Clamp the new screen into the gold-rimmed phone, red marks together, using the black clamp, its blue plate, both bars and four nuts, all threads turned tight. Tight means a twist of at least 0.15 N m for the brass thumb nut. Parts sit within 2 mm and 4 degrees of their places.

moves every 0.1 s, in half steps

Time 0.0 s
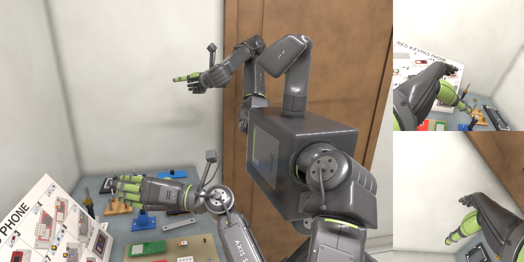C518 R486528492410515542544520588096t515488623i521606624m504606625r487607622l472604602e558498505 L462581385442530576580538546096t515512623i521394624m504394625r487393622l472396602e537612299

R500498500
R506488501
R514470502 L500498500
R533452505
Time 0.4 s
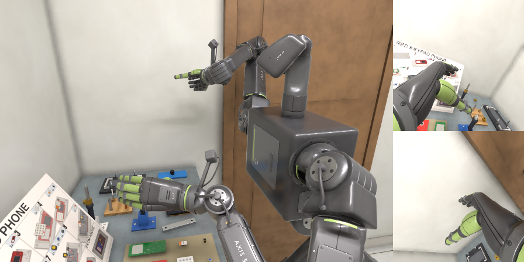C518 R488524492410515542544520588096t515488623i521606624m504606625r487607622l472604602e561498506 L462581385442530576580538546096t515512623i521394624m504394625r487393622l472396602e537612299

R554442508
R564450510
R559470510e557528516
R543488507e546522506
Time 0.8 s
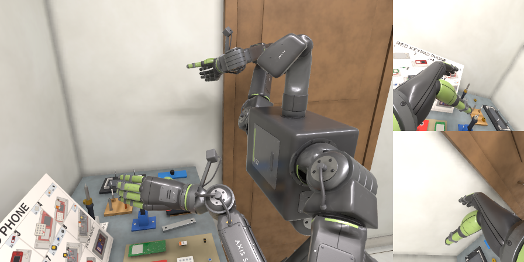C518 R500515494410515541544520588096t515488623i521606624m504606625r487607622l472604602e573504510 L462580385442530576580539546096t515512623i521394624m504394625r487393622l472396602e537612299

R527496504e532514502
R513498501e517508501
hold
R498500499
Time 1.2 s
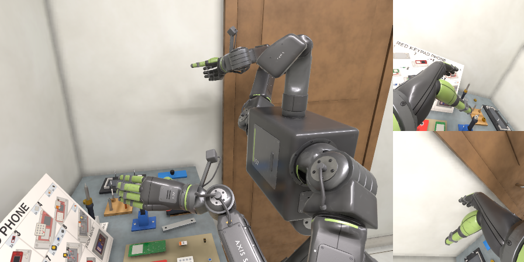C518 R503515495410515542544520588096t515488623i521606624m504606625r487607622l472604602e578507510 L462580385442530576580538546096t515512623i521394624m504394625r487393622l472396602e537612299

hold
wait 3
R499498497
hold
R498498499
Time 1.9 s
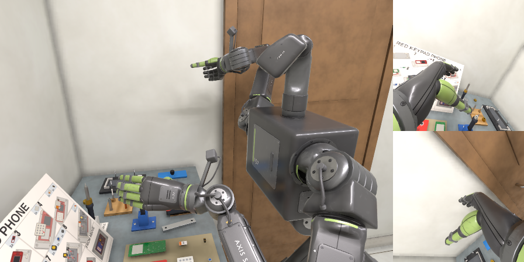C518 R503515494410515542544520588096t515488623i521606624m504606625r487607622l472604602e578506510 L462580385442530576580538546096t515512623i521394624m504394625r487393622l472396602e537612299

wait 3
Li499500500m500508500r500503501
Li497500500m500530494r500525500l501510505
Li495500500m501552474r501555484l504540505
Li495500500m502549454r502557458l507562483
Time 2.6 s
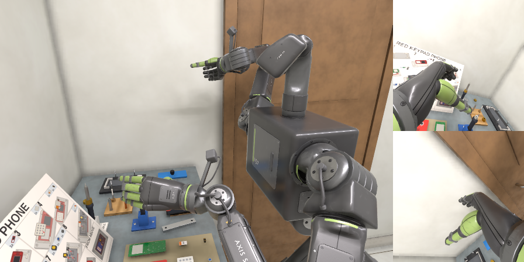C518 R503515494410515542544520588096t515488623i521606624m504606625r487607622l472604602e578506510 L462580385442530576580538546091t515512623i519394624m504417622r487412622l473403606e537612299

Lm502527459r502535448l506549456
Lr501511468l503521457
Lm500502493l500501479
Lm500501498r501500498l500500495
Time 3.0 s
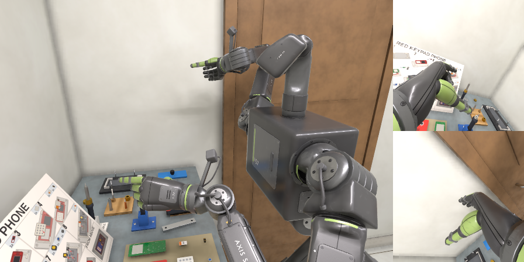C518 R503515494410515542544520588096t515488623i521606624m504606625r487607622l472604602e578506510 L462580385442530576580538546072t515512623i515395624m506456576r490460571l479462565e537612299

Lr501500498l500500498
R498488499e502490501 L500490500r500500498e500490500
R498472499e502474501 L500474500r500500497l500499497e500474500
R501458498e502462501 L499458497l501500498e498460499
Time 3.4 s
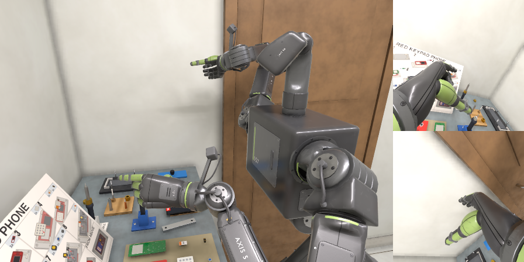C518 R503513494410515542544520588096t515488623i521606624m504606625r487607622l472604602e578504510 L462579385442530576580538546072t515512623i515395624m506457575r490460569l479461562e537609299

R501450498e503458499 L499450497l500500498e496456500
R498448499e501458498 L498450499l500500499e496454500
R498454499e500458500 L500454500e497456501
R498466499e499460502 L500466500e504462500
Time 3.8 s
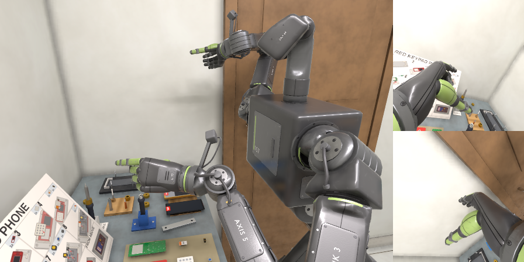C518 R503502494410515542544520588096t515488623i521606624m504606625r487607622l472604602e578495510 L462567385442530576580539546072t515512623i515395624m506457575r490460567l479461560e536600299

R500482500e499468502 L500480500e511474501
R500494500e499486502
hold
hold
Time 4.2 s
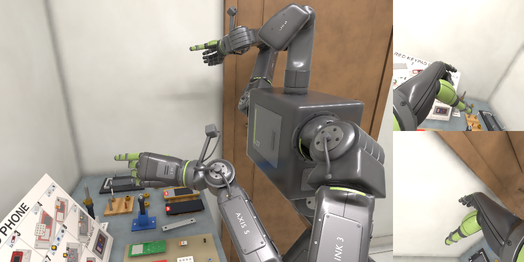C518 R503500494410515542544520588096t515488623i521606624m504606625r487607622l472604602e578491510 L462565385442530576580538546072t515512623i515395624m506457575r490460567l479461560e538597299

hold
hold
B500500498
B499499491
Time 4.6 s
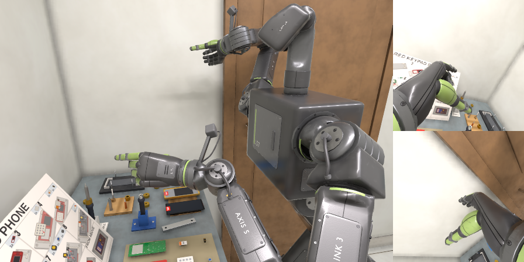C518 R503500495410515542544520588096t515488623i521606624m504606625r487607622l472604602e578491510 L462565385442530576580538546072t515512623i515395624m506457575r490460567l479461560e537597299

B498498481
B496498471
B495497462
B494496453
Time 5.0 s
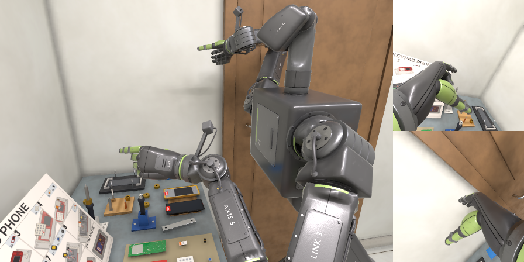C518 R513500502415515551553520583096t515488623i521606624m504606625r487607622l472604602e587491510 L462565398450530581584538538072t515512623i515395624m506457575r490460567l479461560e530597303

B493496445
B492496439
B492495433
B491494427
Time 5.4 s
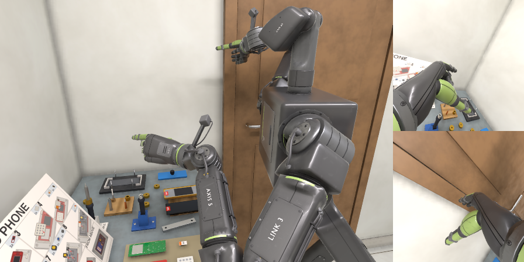C518 R536500514426515566567520571096t515488623i521606624m504606625r487607622l472604602e609491508 L465565421467530589590538521072t515512623i515395624m506457575r490460567l479461560e514597315

B490494423
B490494421
B490494420
B490494420
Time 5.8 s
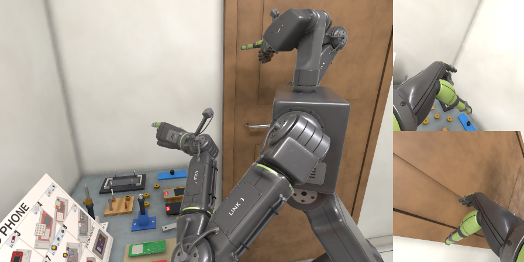C518 R562500522442515580581520555096t515488623i521606624m504606625r487607622l472604602e635491499 L474565446486530594592538501072t515512623i515395624m506457575r490460567l479461560e498597334

B490494421
B490494424
B491494427
B491495432
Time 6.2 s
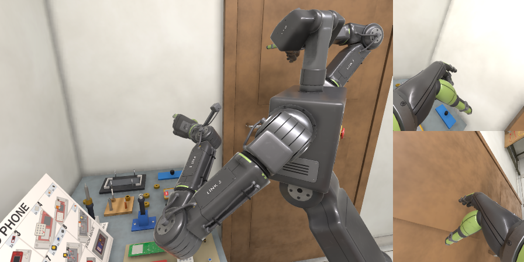C518 R593500524462515591591520535096t515488623i521606624m504606625r487607622l472604602e658491485 L489565470508530595590538480072t515512623i515395624m506457575r490460567l479461560e486597356

B492496438
B493496445
R497498496 B494496453
B495497461
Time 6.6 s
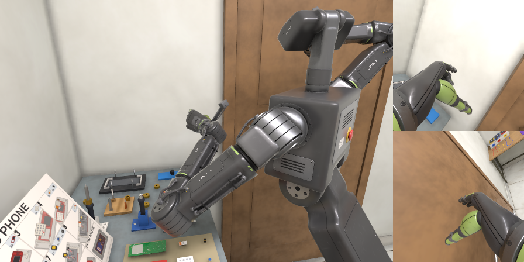C518 R615500520478515596596520519096t515488623i521606624m504606625r487607622l472604602e673491471 L504565485524530592585539465072t515512623i515395624m506457575r490460567l479461560e482597373

B497498470
L498500499 B498498480
B499499490
hold
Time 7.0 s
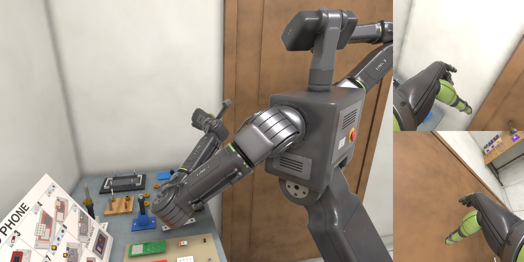C518 R623500518484515598597520513096t515488623i521606624m504606625r487607622l472604602e678491465 L510565491531530590583539459072t515512623i515395624m506457575r490460567l479461560e481597380

hold
hold
hold
hold
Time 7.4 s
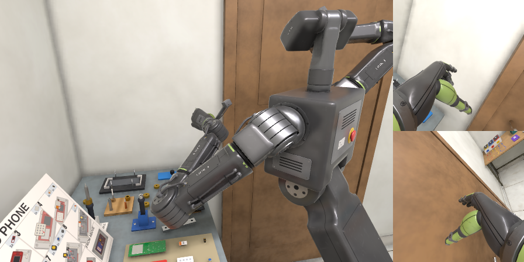C518 R623500518484515598597520513096t515488623i521606624m504606625r487607622l472604602e678491465 L510565491530530591583538459072t515512623i515395624m506457575r490460567l479461560e480597380

L483498483499500502500t500497501i500506502
L462500467495500506500t500495502i500508502
L442508449482500520500
L431516439470500537500t500494501
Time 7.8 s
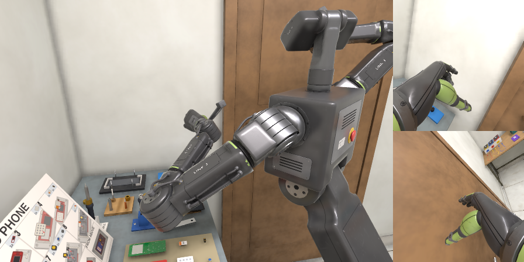C518 R623500518484515598597520513096t515488623i521606624m504606625r487607622l472604602e678491465 L503566484528537588580542457063t515508624i515402626m506457575r490460567l479461560e477589369

L433528440461502546500t500491502i500507502m500500499r500499499l500500499e472386409
L444540450455504549500t500498500i500500499l501500500e483400432
L456552462452504550500t500493501i500508501m500500499r500500499l500500499e490430460
L464558472451506552500t500483502i501517501m500500497r500500497l500500498
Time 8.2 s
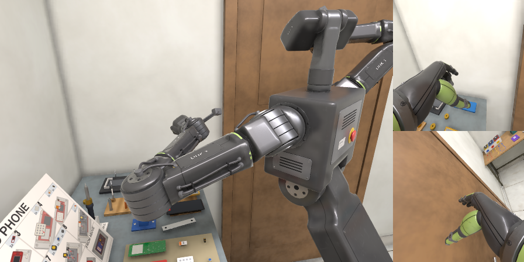C518 R623500518484515598597520513096t515488623i521606624m504606625r487607622l472604602e678491465 L489578472506574567559552438051t515499626i515409627m506457574r490460565l479461559e472568354

L474564481450510550500t500503499i500497499m500500501r500500501l500500501
L480568486447510548500t500508498i500490498r500500501
L485572489446510545500m500500502
L488576492447512543500
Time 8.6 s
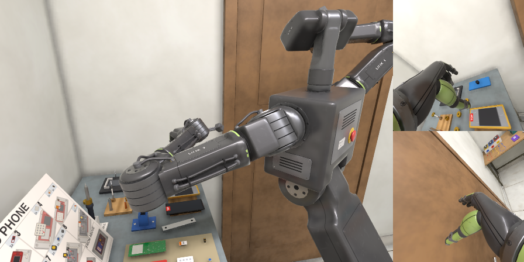C518 R623500518484515598597520513096t515488623i521606624m504606625r487607622l472604602e678491465 L483594467480591535536540416058t515503625i515404625m506457574r490460566l479461560e470567359

L493582497445512543500
L495590497442512539500i500499500
L497594501445512536500e494526579
L499598502451510530500
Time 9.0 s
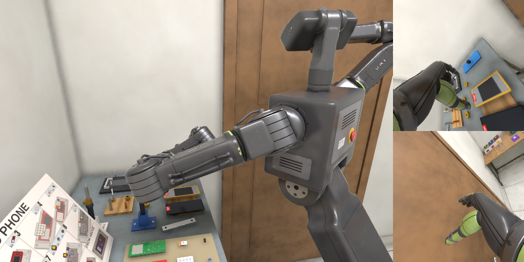C518 R623500518484515598597520513096t515488623i521606624m504606625r487607622l472604602e678491465 L481614466456590500520511403059t515503624i515403625m506457574r490460566l479461560e468573374

L499582502468506520500
L500564500484502510500
L501542498494500504500
L501526498
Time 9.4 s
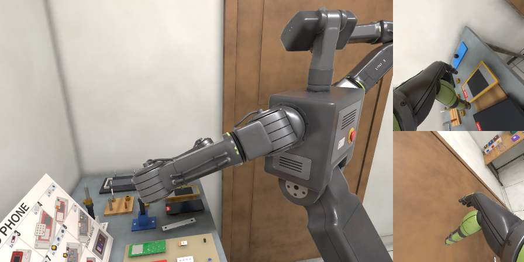C518 R623500518484515598597520513096t515488623i521606624m504606625r487607622l472604602e678491465 L481626466449586491519500402059t515503624i515403625m506457574r490460566l479461560e470579381

L501512498
hold
hold
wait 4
L498498499
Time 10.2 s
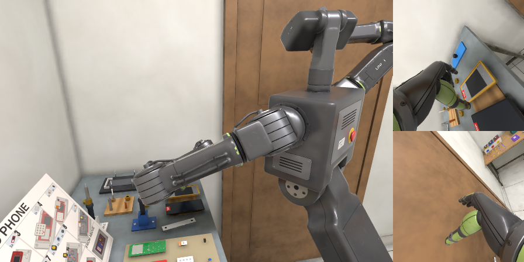C518 R623500518484515598597520513096t515488623i521606624m504606625r487607622l472604602e678491465 L481628465449586491519501402059t515503624i515403625m506457574r490460566l479461560e470580380

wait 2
L500498500
hold
L500500500
L500514500499502502500
L501528498
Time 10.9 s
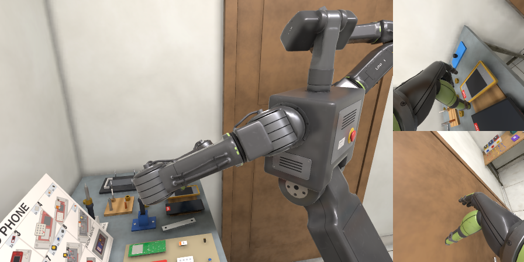C518 R623500518484515598597520513096t515488623i521606624m504606625r487607622l472604602e678491465 L481629465449585491518500402059t515503624i515403625m506457574r490460566l479461560e470580380

L502540496
L501544498
L500534500
L500522500
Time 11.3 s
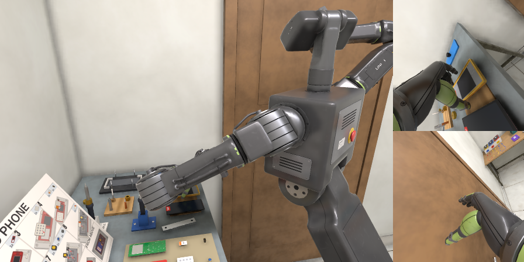C518 R623500518484515598597520513096t515488623i521606624m504606625r487607622l472604602e678491465 L481638465449585491518500402059t515503624i515403625m506457574r490460566l479461560e472584380

L500510500
Le497494501
hold
hold
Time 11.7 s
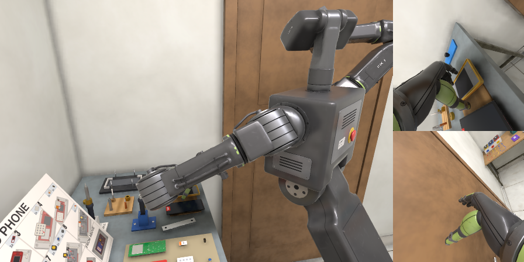C518 R623500518484515598597520513096t515488623i521606624m504606625r487607622l472604602e678491465 L481639465448585491518500402059t515503624i515403625m506457574r490460566l479461560e472583380

hold
L501498498
L501500498t500494500i500506500
L501500498501500498500t500488500i500512500
Lt500489500i500512500
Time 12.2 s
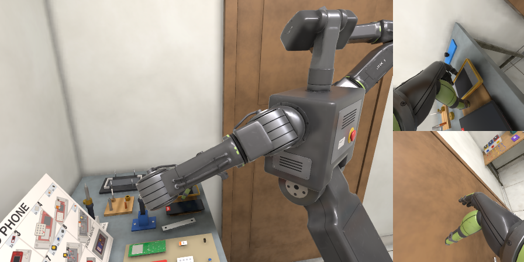C518 R623500518484515598597520513096t515488623i521606624m504606625r487607622l472604602e678491465 L481639465449586491518500402049t515497625i515409625m506457574r490460566l479461560e472583380

Lt500497500i500503500l500500499
Lt500492500i500508500m500500498r500500498l500500498
Lt500483500i501516500m500500497r500500497l501500497
L500496500t501479499i502520499m500500497
L499480502m500500497r500500497l501499497
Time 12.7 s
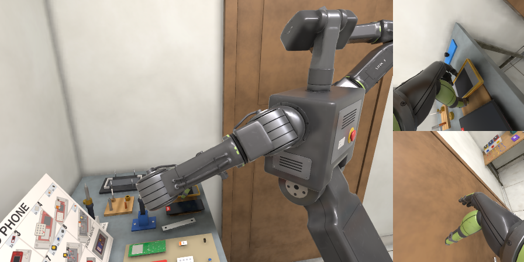C518 R623500518484515598597520513096t515488623i521606624m504606625r487607622l472604602e678491465 L481639465449586491518500402043t515493625i515413625m506457572r490460563l479461557e472583380

L492462503t501477498i501523498m500500497r500500497
L466454511m500500497l500500498
L440456520m500500497r500500497l500500498
L416462529500502500500
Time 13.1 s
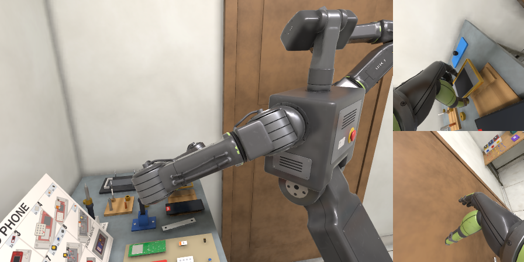C518 R623500518484515598597520513096t515488623i521606624m504606625r487607622l472604602e678491465 L472630468449586491518500402043t516493625i515413625m506457567r491460559l479460554e470578379

L405468533m500500497r499499497l500499498
L401474533e488468507
L398480534500502500500m500500497l500499498e489472515
L400482535e492480521
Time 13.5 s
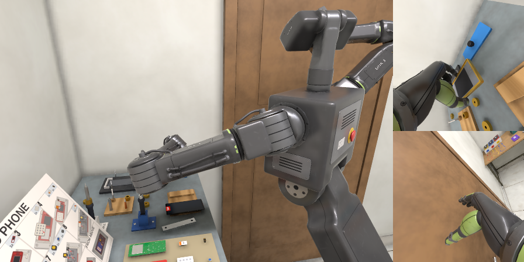C518 R623500518484515598597520513096t515488623i521606624m504606625r487607622l472604602e678491465 L450625476449586491516500401043t516493625i515413625m506456564r490459557l478459552e467572381

L402484534m500499498r500499499l500499499e494484526
L400486535502502501500e495484533
L401492533e498488541
L402494534m500499500r500498499
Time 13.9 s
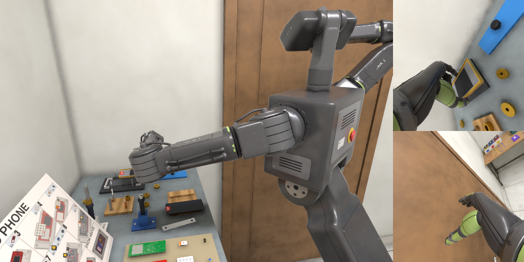C518 R623500518484515598597520513096t515488623i521606624m504606625r487607622l472604602e678491465 L428624484449586492515500401044t516493625i515413625m506455563r490458556l478458551e466569388

L408498532502502501500
L424504526
L445510518
L473514510
